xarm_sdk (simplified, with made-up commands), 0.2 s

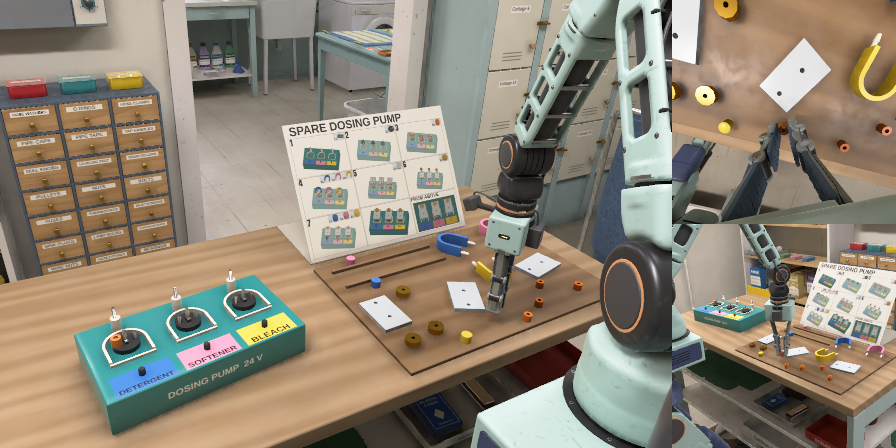R 386 -152 51, 0 0 -100, 53 -85 0, 14. Base. Camera -208 512 635, 78 -42 -46, -47 -88 3
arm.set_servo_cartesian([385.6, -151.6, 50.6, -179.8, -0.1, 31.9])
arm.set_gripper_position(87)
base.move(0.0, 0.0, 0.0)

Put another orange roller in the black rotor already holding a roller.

arm.set_servo_cartesian([390.7, -128.2, 92.4, -179.7, -0.1, 34.7])
arm.set_gripper_position(3)
